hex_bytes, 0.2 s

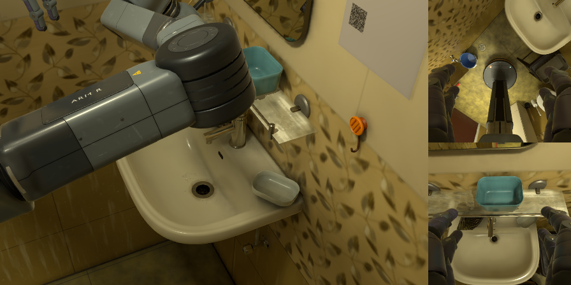R 21 661 1015, 57 76 30, 45 2 -89, 146, tips 22 -83 176, 22 83 176, -22 83 176, -22 -83 176. L -398 508 930, 0 100 0, 94 0 -34, 151, tips 22 88 176, 22 -88 176, -22 -88 176, -22 88 176. Camera 1905, 1 68 73, 100 -2 0

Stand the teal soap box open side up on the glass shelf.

7E07F97A580080080008C800800800800800800800800800800800800800800800800800800000800800800800800800800800800800800800
